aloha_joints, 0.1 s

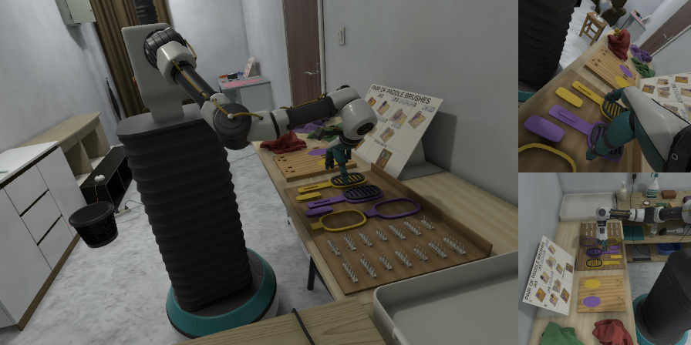R joints 18 48 76 83 -96 -85, 401 -455 111, 0 0 -100, 19 98 0, 96, tips 15 -12 123, 23 106 124, 6 106 125, -10 40 67, -21 39 59. Torso joints 413. Base. Camera -71 -1140 525, 28 86 -42, 92 -36 -14
[0.313, 0.845, 1.319, 1.449, -1.679, -1.488, 1.00, 0.015, -0.012, 0.123, 0.023, 0.106, 0.124, 0.006, 0.106, 0.125, -0.010, 0.040, 0.067, -0.021, 0.039, 0.059, 0.413, 0.000, 0.000, 0.000]

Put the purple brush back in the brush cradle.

[0.312, 0.840, 1.315, 1.445, -1.676, -1.493, 1.00, 0.015, -0.012, 0.123, 0.023, 0.104, 0.125, 0.006, 0.105, 0.125, -0.010, 0.041, 0.067, -0.021, 0.039, 0.059, 0.413, 0.000, 0.000, 0.000]
